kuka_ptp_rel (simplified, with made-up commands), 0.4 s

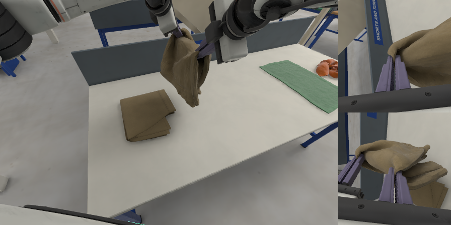R joints 131 25 -119 103 -96 43 151, 589 -20 1157, 66 32 -68, -62 -30 -73, 4. L joints 104 20 -94 65 -103 54 -23, 747 66 1160, 71 -24 -66, -70 -34 -63, 5. Torso joints 394. Base. Head 9 49. Camera 148 12 1361, 65 10 -75, 15 -99 0

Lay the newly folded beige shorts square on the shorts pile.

R: PTP_REL {A1 -1.02, A2 -0.84, A3 -0.11, A4 -0.81, A5 -0.82, A6 -0.56, A7 0.30}
R: GRIP(0.0)
L: PTP_REL {A1 -2.19, A2 1.68, A3 2.36, A4 -1.63, A5 3.86, A6 -1.74, A7 -2.71}
L: GRIP(0.0)
